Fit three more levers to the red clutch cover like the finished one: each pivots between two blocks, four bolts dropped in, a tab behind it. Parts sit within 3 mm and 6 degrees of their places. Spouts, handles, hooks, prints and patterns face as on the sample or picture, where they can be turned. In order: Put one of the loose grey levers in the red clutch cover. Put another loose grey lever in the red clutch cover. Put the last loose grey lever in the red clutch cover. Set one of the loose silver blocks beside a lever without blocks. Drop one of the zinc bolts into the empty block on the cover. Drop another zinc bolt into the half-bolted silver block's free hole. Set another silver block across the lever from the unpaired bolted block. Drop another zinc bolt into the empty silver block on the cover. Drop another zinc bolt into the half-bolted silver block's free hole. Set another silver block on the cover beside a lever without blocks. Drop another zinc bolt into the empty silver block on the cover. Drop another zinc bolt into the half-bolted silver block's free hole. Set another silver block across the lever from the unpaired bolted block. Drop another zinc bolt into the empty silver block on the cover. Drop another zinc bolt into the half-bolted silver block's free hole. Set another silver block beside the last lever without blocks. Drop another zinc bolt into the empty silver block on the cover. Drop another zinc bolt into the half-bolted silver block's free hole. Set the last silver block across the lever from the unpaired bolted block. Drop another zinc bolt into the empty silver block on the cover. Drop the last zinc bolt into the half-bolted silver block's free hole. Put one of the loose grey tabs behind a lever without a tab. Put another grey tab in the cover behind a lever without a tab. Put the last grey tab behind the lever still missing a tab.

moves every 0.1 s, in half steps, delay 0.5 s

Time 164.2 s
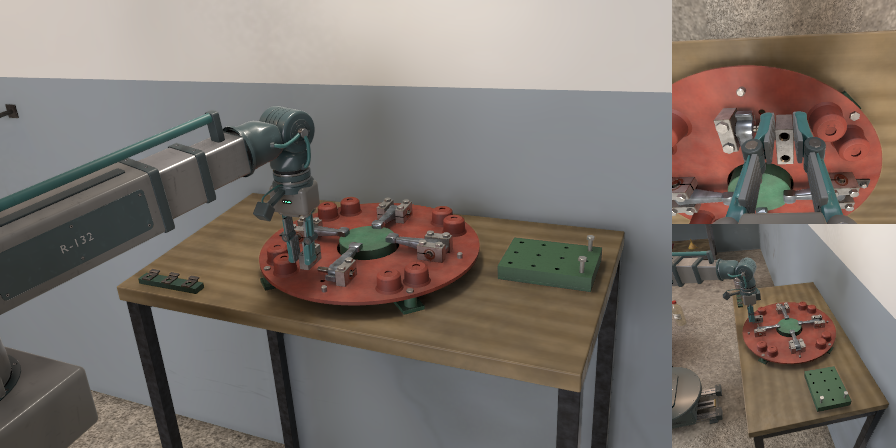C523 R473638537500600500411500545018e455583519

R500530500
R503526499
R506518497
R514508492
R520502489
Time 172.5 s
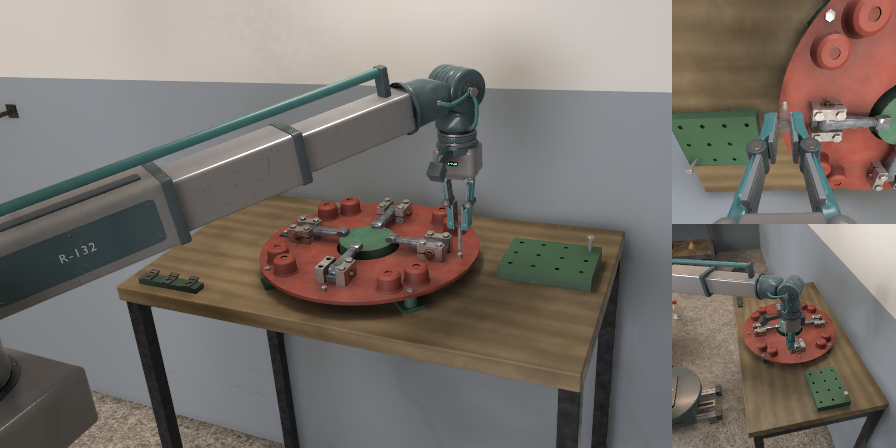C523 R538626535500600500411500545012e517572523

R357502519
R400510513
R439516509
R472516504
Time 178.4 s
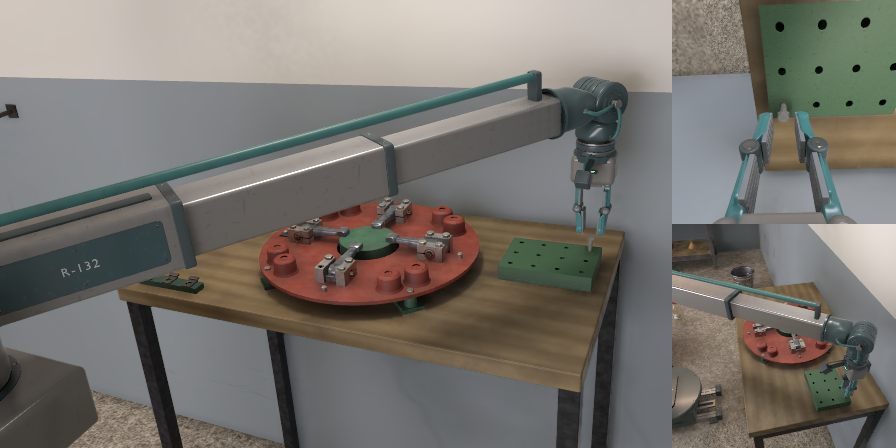C523 R602640546500600500411500545022e580584536

R499520502
R499522502
R499518502
hold
R500504500
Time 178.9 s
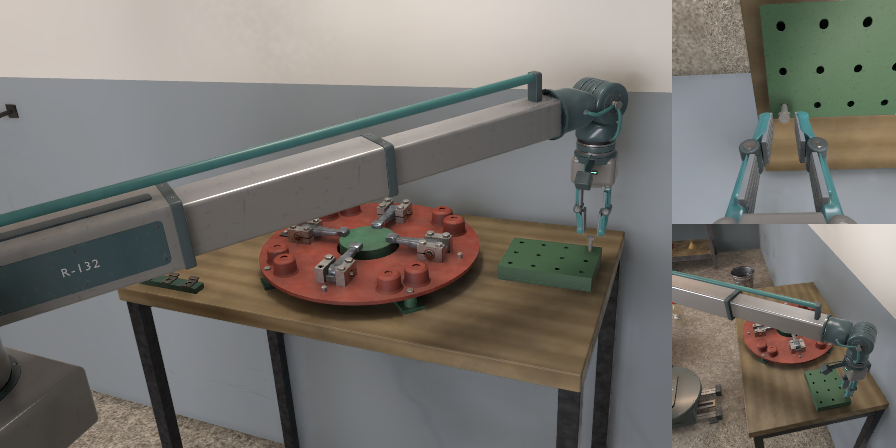C523 R602640546500600500411500545022e580584536

hold
R500500500500500500478
hold
hold
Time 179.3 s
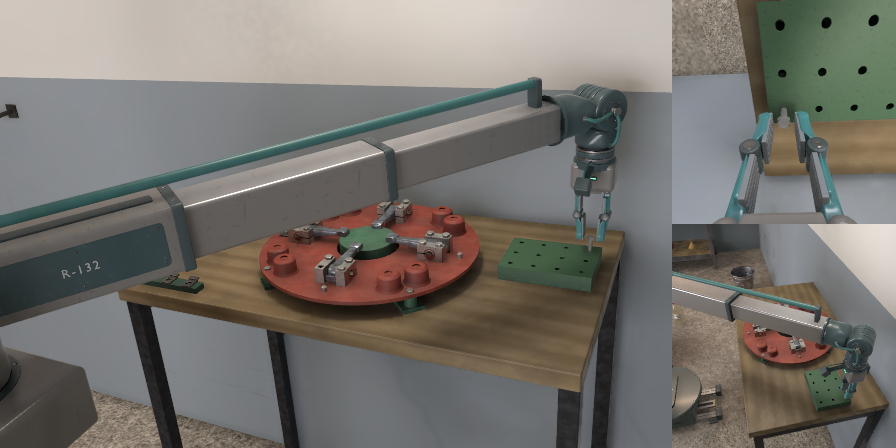C523 R602643547500600500411500545022e580587536

hold
hold
hold
hold
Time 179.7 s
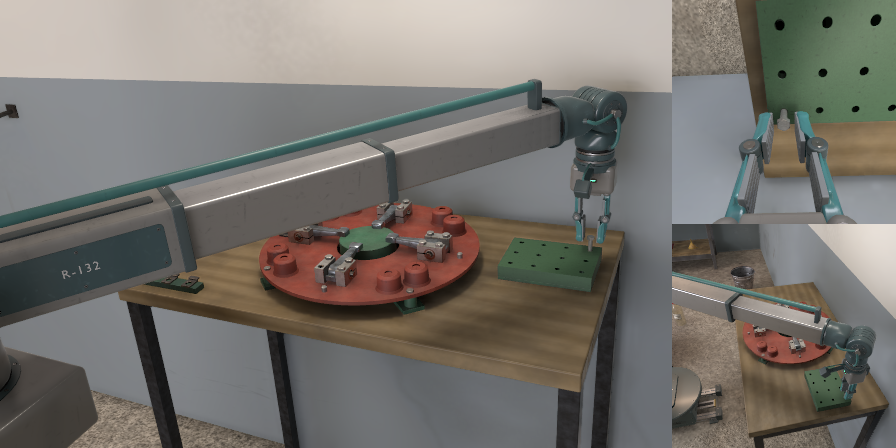C523 R602644547500600500411500545020e580588536

hold
R500478500
R498454499
R491422499
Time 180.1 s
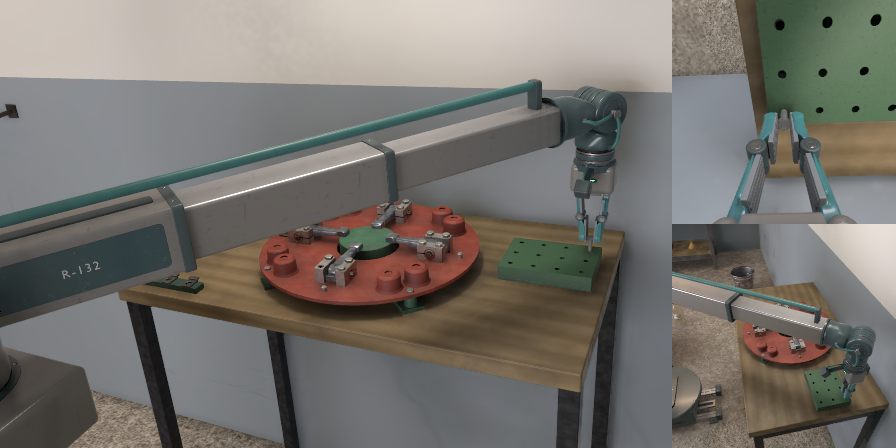C523 R602644547500600500411500545012e580588536

R474404497
R436412495
R395434490
R356464488
R335482485
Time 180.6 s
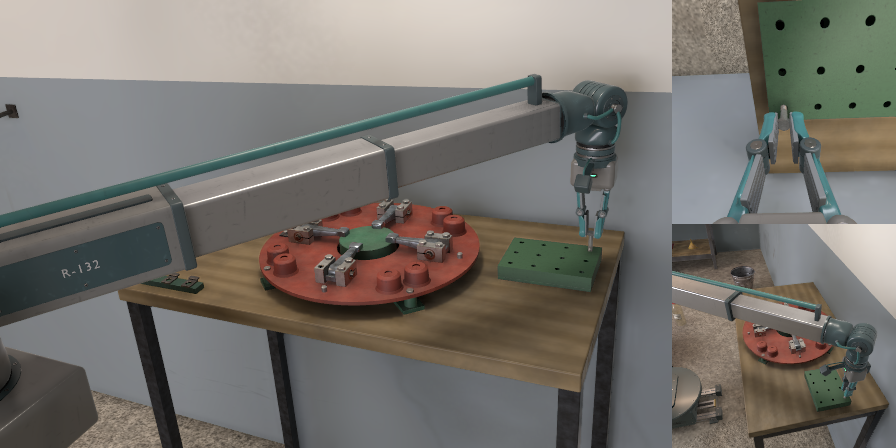C523 R602640547500600500411500545012e580585536

R325494483
R320498483
R319500485
R319500485
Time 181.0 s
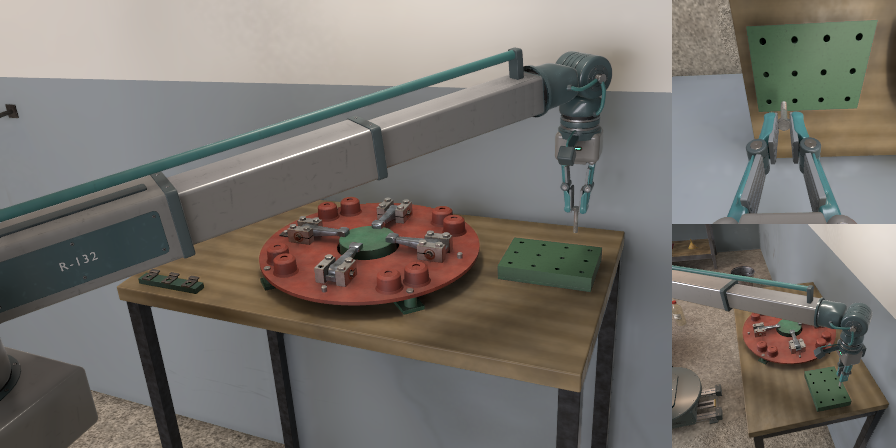C523 R593628546501600500411500545012e572574535

R320500483
R319500485
R318500482
R317500484
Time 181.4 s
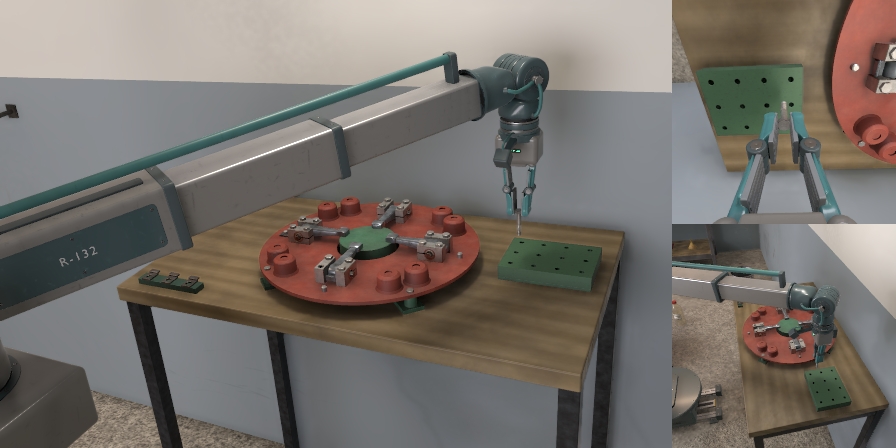C523 R566626543501600500411501545012e547572532

R318500482
R317500484
R320500483
R322500484
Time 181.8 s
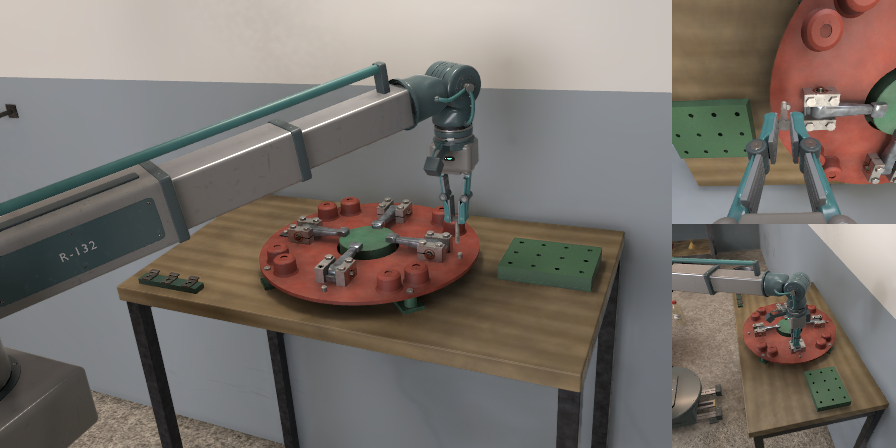C523 R538626541501600500411501545012e520572528

R337500486
R359502487
R401508491
R441516493
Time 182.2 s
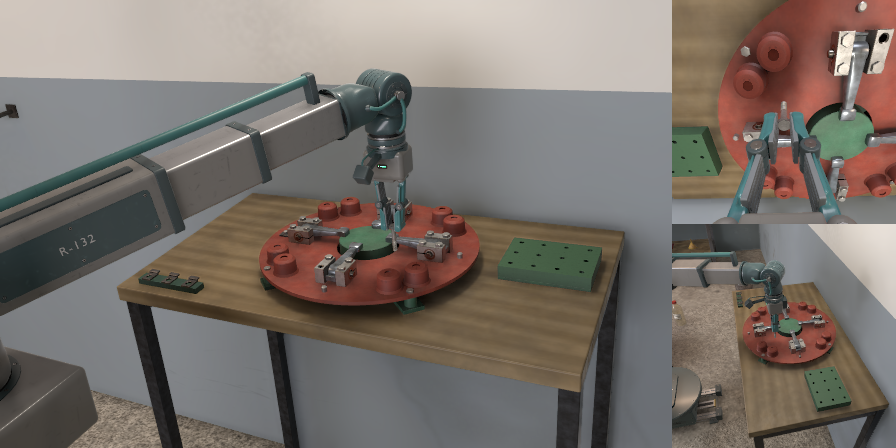C523 R510626538501600500411501545012e493573524

R474516497
hold
hold
hold
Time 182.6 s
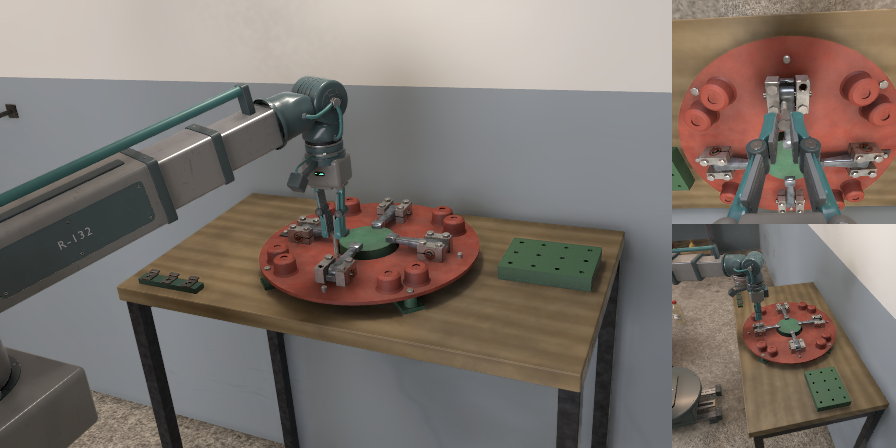C523 R486626536501600500411501545012e468573521

hold
R500506500
R500510500
R500518500
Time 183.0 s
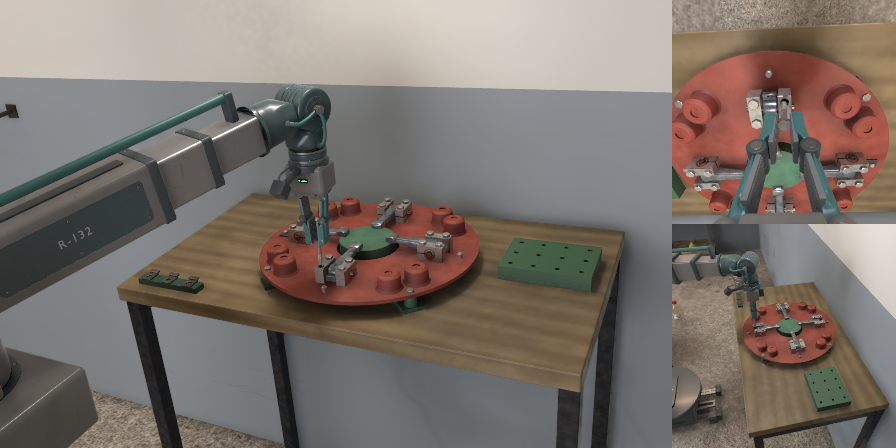C523 R481629536500600500411500545012e462575519

R500522500
R500530500
R500536500
R500540500
R500542500
R500536500
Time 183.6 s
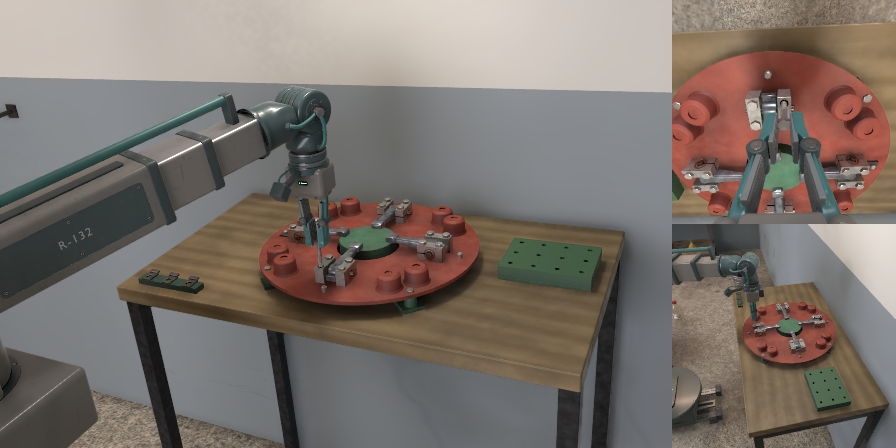C523 R481630536500600500411500545012e462576519

R500528500
R500516500
hold
hold
